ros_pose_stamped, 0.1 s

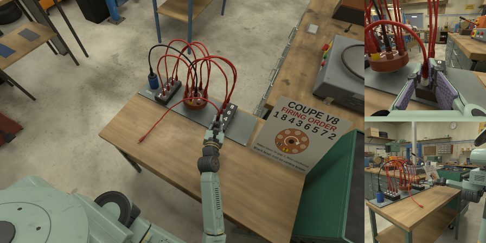R 789 -117 103, 95 27 -13, 27 -96 1, 14. Base. Camera 320 -214 851, 42 27 -86, 53 -85 -1
pose: {position: {x: 0.7889, y: -0.1171, z: 0.1033}, orientation: {x: -0.746, y: -0.106, z: -0.652, w: 0.089}}
gripper: {position: 0.0137}
base: {forward: 0.0000, left: 0.0000, turn_left: 0.000}

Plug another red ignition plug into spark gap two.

pose: {position: {x: 0.7904, y: -0.1173, z: 0.0913}, orientation: {x: -0.749, y: -0.105, z: -0.648, w: 0.090}}
gripper: {position: 0.0000}
base: {forward: 0.0000, left: 0.0001, turn_left: 0.000}
